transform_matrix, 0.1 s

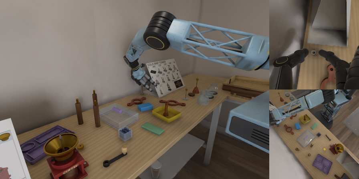R 946 4 96, 19 -49 -85, -97 -24 -8, 29, tips 0 -28 175, 30 124 158, 0 24 177, -30 121 160. Camera 0 687 467, 79 -51 -34, -54 -84 -1
matrix: 0.164 -0.967 0.193 0.946 -0.837 -0.240 -0.492 0.004 0.523 -0.081 -0.849 0.096; gripper: 0.029; thumb: 0.000 -0.028 0.175; index: 0.030 0.124 0.158; middle: 0.000 0.024 0.177; ring: -0.030 0.121 0.160

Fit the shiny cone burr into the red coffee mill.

matrix: 0.164 -0.966 0.199 0.948 -0.836 -0.243 -0.491 0.004 0.523 -0.086 -0.848 0.078; thumb: 0.000 -0.028 0.176; index: 0.030 0.125 0.157; middle: 0.000 0.025 0.178; ring: -0.030 0.124 0.156
